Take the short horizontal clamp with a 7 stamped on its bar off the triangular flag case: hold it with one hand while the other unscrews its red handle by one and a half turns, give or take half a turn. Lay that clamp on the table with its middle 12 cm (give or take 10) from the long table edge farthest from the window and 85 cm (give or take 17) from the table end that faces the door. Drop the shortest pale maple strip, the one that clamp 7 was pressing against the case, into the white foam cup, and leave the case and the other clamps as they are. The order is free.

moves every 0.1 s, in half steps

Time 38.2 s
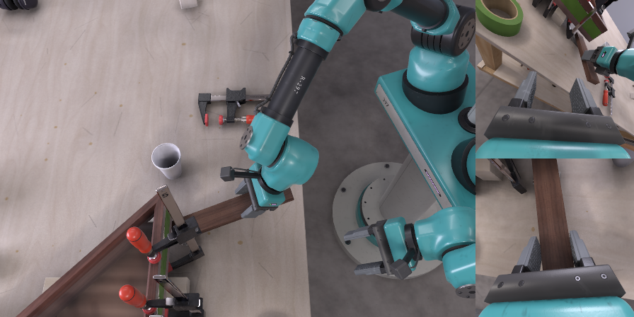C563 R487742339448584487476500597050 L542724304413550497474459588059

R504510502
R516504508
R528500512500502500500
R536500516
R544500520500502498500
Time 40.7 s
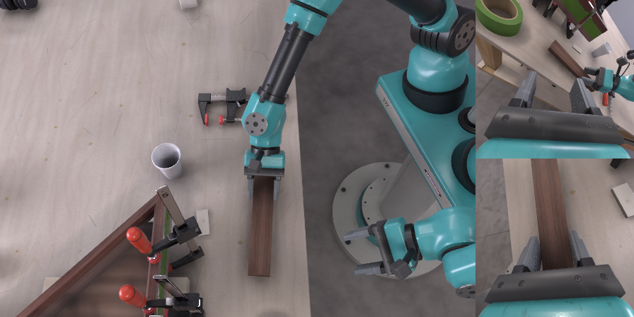C563 R498755348495567426400500506050 L542724304413550497474459588059

R496514498498496500514
R498506500
R500504500
hold
hold
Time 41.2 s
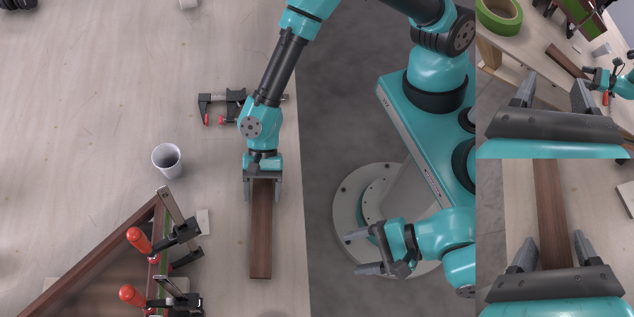C563 R498757347497567425400500505064 L542724304413550498474459588059

hold
R500486500500500500506
R498470498
R488454494500498500500
R474444488502496500496
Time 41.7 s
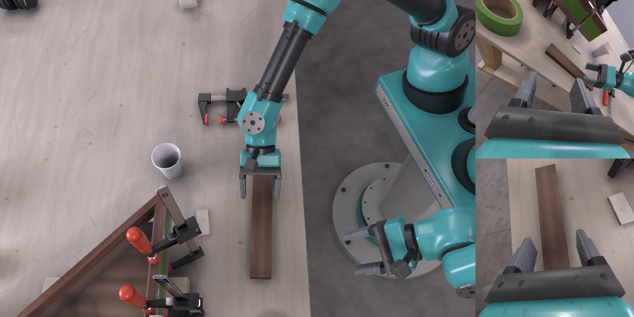C563 R496749347498567426400500504070 L542724304413550498474459588059

R444448482504494500500
R416460478508494498500
R398480484514496498500
R396496490518500500500
R402514496520502502500
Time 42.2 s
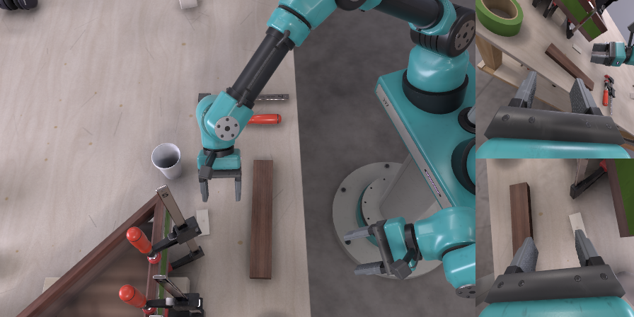C563 R472743343501575434400501500066 L542724304413550497474459588059

R416524502518504502500
R442526504512504502500
R468520504508504502500
R486510502
hold
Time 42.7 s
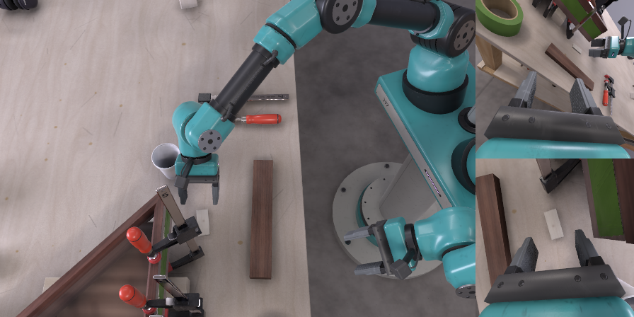C563 R461747344499581441400500503066 L542724304413550497474459588059

hold
hold
R500508494500500500487
R498518488500500500482
R498530480
R498538476500500500491
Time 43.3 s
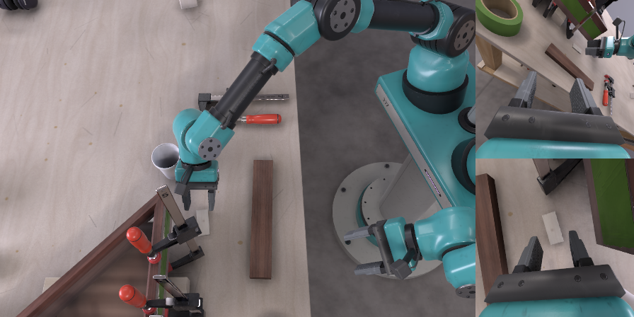C563 R460752341499581441400500503046 L542724304413550497474459588059

R498538476
R498530482
R498522488
R498514492
R500506496
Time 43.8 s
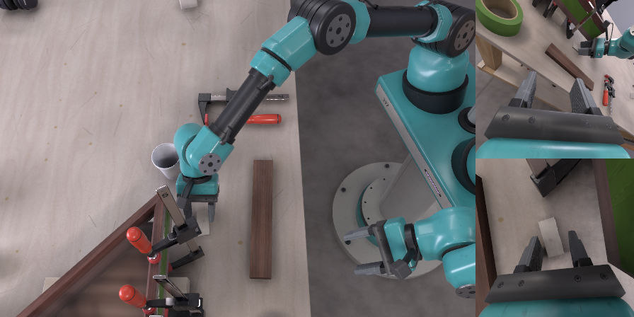C563 R460759337499581441400500503046 L542724304413550497474459588059

hold
hold
R500500500500500500460
R500500500500500500460
R500500500500500500460
hold
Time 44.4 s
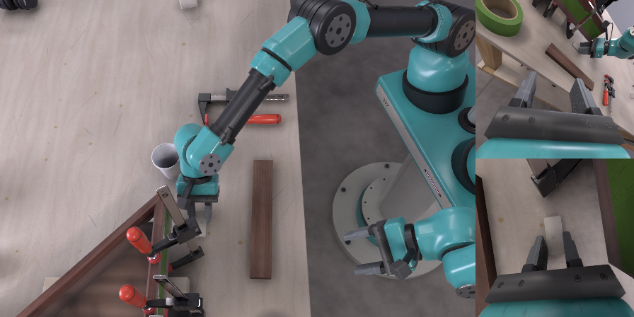C563 R460759337499581441400500503028 L542724304413550498474459588059

hold
hold
R500492504
R500482508500500502500
R500470512504498506500
R500460518510492512500
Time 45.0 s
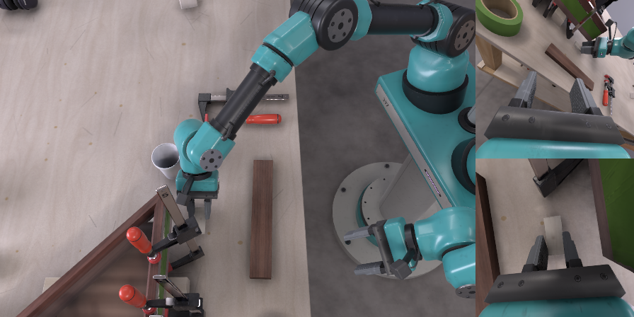C563 R460755338497582442400498502028 L542724304413550498474459588059

R498448524520480530500
R494442526532470546500
R494438524538460556500
R490436524540454562500
R486436526538452562500
